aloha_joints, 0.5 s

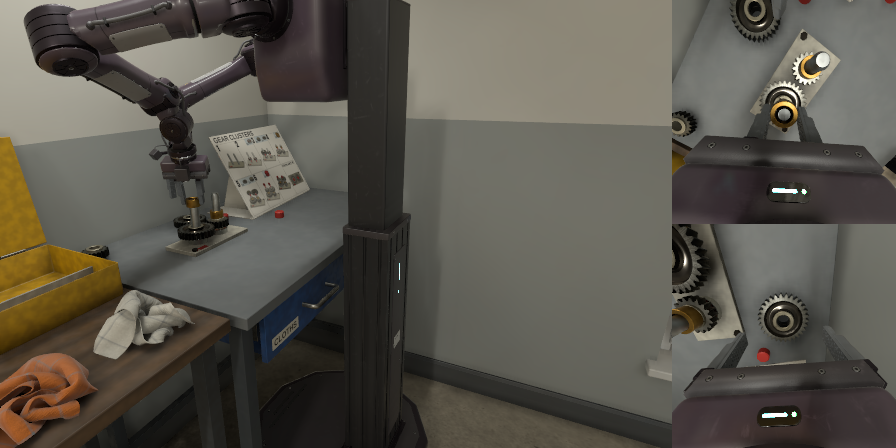R joints 78 3 -112 55 -65 3 55, 539 -26 898, 0 0 -100, 100 -1 0, 109. L joints 74 44 -105 114 -54 -23 92, 392 90 935, 13 -22 -97, -87 -50 0, 37. Torso joints 873. Base. Camera -456 893 1237, 43 -84 -32, -89 -45 -1
[1.286, 0.763, -1.834, 1.982, -0.942, -0.397, 1.599, 0.33, 1.364, 0.047, -1.957, 0.956, -1.129, 0.046, 0.967, 0.99, 0.873, 0.000, 0.000, 0.000]

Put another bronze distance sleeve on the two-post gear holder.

[1.270, 0.757, -1.841, 1.964, -0.921, -0.404, 1.581, 0.00, 1.338, 0.031, -1.969, 0.918, -1.109, 0.046, 0.952, 0.99, 0.873, 0.000, 0.000, 0.000]
